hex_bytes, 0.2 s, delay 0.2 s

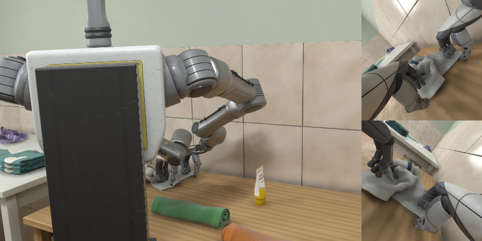R 15 574 1715, -9 99 7, -76 -12 64, 32, tips 15 27 134, 25 75 135, 6 75 135, -11 76 132. L -77 555 1582, -7 99 10, 55 12 -82, 33, tips 14 -26 134, 25 -75 135, 7 -75 135, -11 -76 131. Base. Camera 592, -1 19 98, 100 5 0

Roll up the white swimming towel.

800800800800800800AEA8008008008008008008008008008008008007FE807852800800800ADE800800800800800800800800800800800800800800800
